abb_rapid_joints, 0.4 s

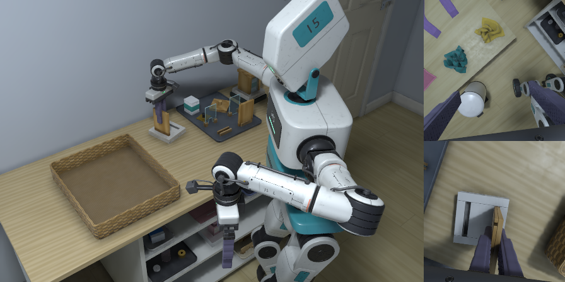R joints 96 56 -112 63 -79 77 46, 532 -480 97, -1 0 -100, 65 76 0, 11. L joints -3 112 17 115 116 -93 29, 345 397 292, 0 0 -100, 0 -100 0, 128. Torso joints 381. Base. Camera 452 1139 1196, -7 -79 -60, -100 8 2
T_ROB_R: MoveAbsJ [96.2,55.7,-111.6,62.6,-78.9,77.4,45.6], vmax, fine, tool0;
T_ROB_R: g_MoveTo 11.5;
T_ROB_L: MoveAbsJ [-2.7,111.8,17.3,114.6,115.7,-93.2,29.2], vmax, fine, tool0;
T_ROB_L: g_MoveTo 128.0;
Set_torso [381.2];
Set_base [0.0,0.0,0.0];

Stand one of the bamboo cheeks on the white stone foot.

T_ROB_R: MoveAbsJ [95.0,55.5,-111.6,62.3,-78.9,76.2,45.5], vmax, fine, tool0;
T_ROB_R: g_MoveTo 0.3;
Set_base [-0.1,0.0,0.0];
